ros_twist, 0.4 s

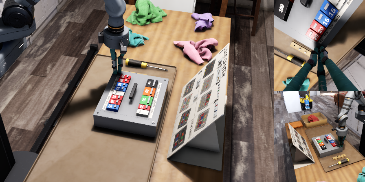R 508 235 920, 0 0 -100, -24 -97 0, 10. Base. Camera 836 -934 1837, -15 75 -65, 97 22 3

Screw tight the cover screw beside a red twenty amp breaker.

twist: {linear: {x: -0.002, y: -0.002, z: 0.001}, angular: {x: 0.01, y: 0.00, z: -1.06}}
gripper: {position: 0.000}
cmd_vel: {linear: {x: 0.000, y: 0.000}, angular: {z: 0.000}}
